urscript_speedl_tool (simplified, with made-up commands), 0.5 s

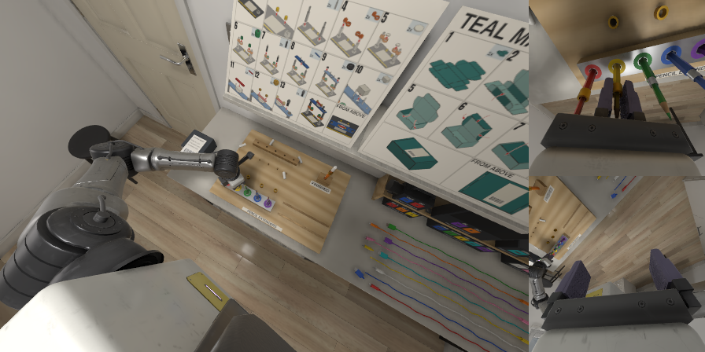R 348 219 -143, 0 100 0, 50 0 -87, 94. L -121 687 242, 0 100 0, 60 0 -80, 15. Base. Head 37 69. Camera 814, 0 93 36, 100 0 0

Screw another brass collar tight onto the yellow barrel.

right: speedl(in_tool([0.000, 0.000, 0.000, 0.00, 0.00, 0.00]), a=5)
right: rq_move(0)
left: speedl(in_tool([0.001, -0.001, 0.000, -0.01, 0.01, 2.24]), a=5)
left: rq_move(255)
set_base([0.000, 0.000, 0.000])
set_head([0.00, 0.00])
